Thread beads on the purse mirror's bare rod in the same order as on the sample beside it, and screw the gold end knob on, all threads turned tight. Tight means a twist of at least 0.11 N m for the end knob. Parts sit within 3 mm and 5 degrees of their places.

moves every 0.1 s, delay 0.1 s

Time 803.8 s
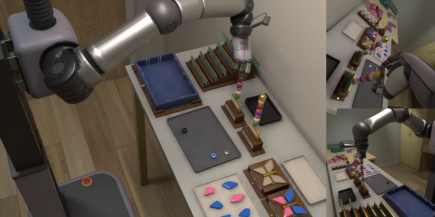C548 R564719488500600500501500400007t510525591i516553592m505537553r492536547e502656471

Rt507518490i503482489
Rt503507497i501493497
Rt500499500i500501500
Rt500498500i500502500
Rt500496500i500503500
Rt500495500i500504500
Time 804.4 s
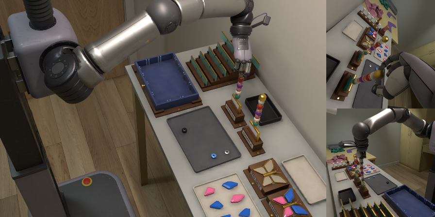C548 R564719488500600500501500400010t510523591i516555593m505537553r492536547e502656471

Rt502493500i499507499m500499504r500499504
Rt502496500i498505499m500499506
Rt503499500m500499506r500499505
Ri499500500m500500505r500499504
R498498500t501496500i499504500r500499504
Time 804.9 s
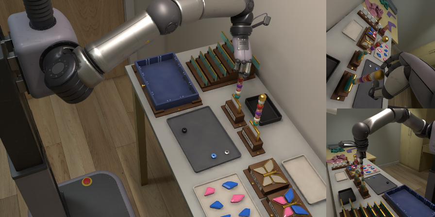C548 R564719488500600500501500400019t513517591i514561592m505536559r492534552e502656471

R499492500m500501502
R498484500
R496474498500496500500
R492470494500492500500
R487474490500486500500e483460488
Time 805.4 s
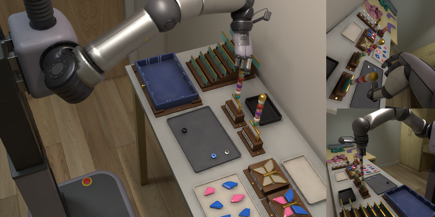C548 R564714487500600500504500400025t513513591i513565592m505537562r492534555e502653471

R483482487500482500500
R480491485500480500500
R480495485500479500500
R480498486500478500500
R481498486500478500500
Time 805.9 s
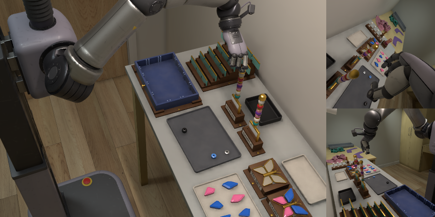C548 R557708481500600500532500405025t513513591i513565592m505537562r492534555e493636463

R481498487500479500500
R482498487500479500500
R482498487500479500500e481480480
R482498487500479500500
R482498486500479501500
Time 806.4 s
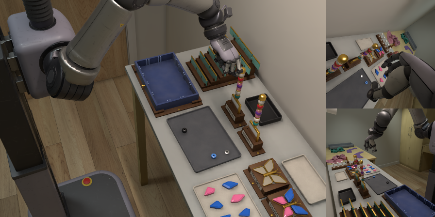C548 R549707475500600501561500421025t513513591i513565592m505537562r492534555e485625453

R481498486499479501500
R480498485499479500500
R480498485500479500500
R480499486500481500500
R482499488500485500500
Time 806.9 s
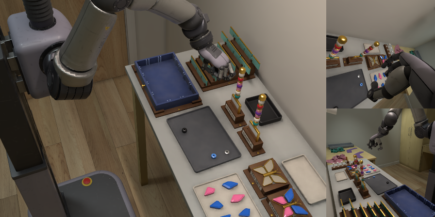C548 R541707468500600500583500445025t513513591i513565592m505537562r492534555e476618442

R488499493500491500500
hold
hold
hold
hold
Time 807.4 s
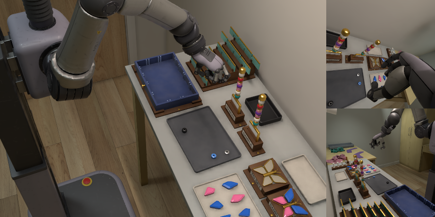C548 R537707466500600500589500454025t513513591i513565592m505537562r492534555e472616435

hold
hold
hold
hold
hold
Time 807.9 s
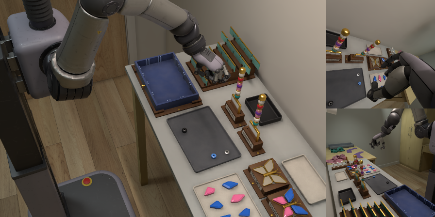C548 R537707466500600500589500454025t513513591i513565592m505537562r492534555e472616435

hold
hold
hold
hold
hold
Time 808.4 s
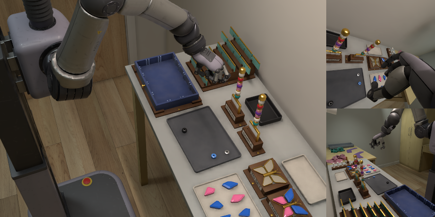C548 R537707466500600500589500454025t513513591i513565592m505537562r492534555e472616436

done
